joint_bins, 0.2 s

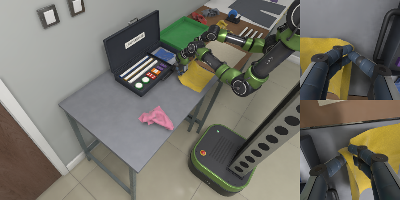R joints -16 4 89 -11 -57 -161, 538 -109 883, -4 0 -100, -100 0 4, 0, tips 0 -6 147, 12 5 148, -12 5 147. L joints -17 4 89 -13 -58 -158, 537 98 884, -4 -1 -100, 100 2 -4, 0, tips 0 6 146, 12 -4 147, -12 -5 148. Torso joints 757. Base. Camera 115 1000 1761, 37 -52 -77, -77 -63 5

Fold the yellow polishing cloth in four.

128 129 127 128 128 128 0 128 128 128 128 128 128 128 128 128 128 128 128 128 128 128 0 128 128 128 128 128 128 128 128 128 128 128 128 128
